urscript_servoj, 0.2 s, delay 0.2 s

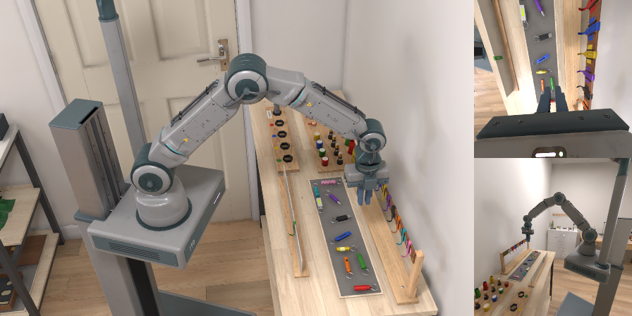R joints -16 40 1 88 -1 52 84, 612 162 206, 1 0 -100, 92 39 1, 9. Torso joints 592. Base. Camera 685 -926 1218, -30 73 -62, 94 32 -7
servoj([-0.2724, 0.6920, 0.0189, 1.5283, -0.0151, 0.9145, 1.4624])
rq_move(234)
set_torso([0.592])
set_base([0.000, 0.000, 0.0000])

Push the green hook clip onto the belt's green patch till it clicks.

servoj([-0.3125, 0.5766, 0.0273, 1.9201, -0.0273, 0.6449, 1.5010])
rq_move(220)
set_base([0.000, 0.000, 0.0001])
